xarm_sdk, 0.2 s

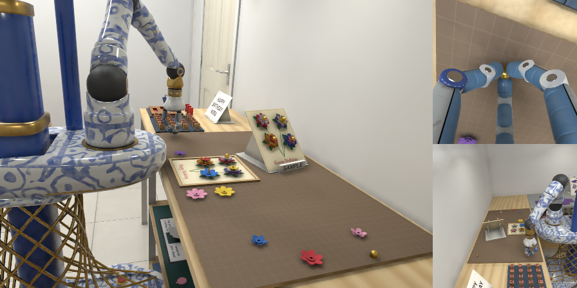R 302 335 38, 0 0 -100, 98 -17 0, 7, tips 0 -11 146, 9 5 146, -11 6 146. Base. Camera 108 -894 402, 29 90 -32, 96 -28 7
arm.set_servo_cartesian([301.7, 334.6, 37.8, -179.8, 0.1, 80.0])
arm.set_gripper_position(42)
arm.move_thumb(0.0, -10.9, 146.0)
arm.move_index(9.3, 5.4, 146.4)
arm.move_middle(-11.2, 6.2, 146.1)
base.move(0.0, 0.0, 0.0)

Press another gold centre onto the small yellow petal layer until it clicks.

arm.set_servo_cartesian([304.7, 322.4, 64.8, -179.7, 0.1, 80.0])
arm.set_gripper_position(0)
arm.move_thumb(0.0, 2.7, 138.1)
arm.move_index(-8.8, -5.0, 133.5)
arm.move_middle(6.5, -3.2, 134.3)
base.move(-0.1, 0.0, 0.0)
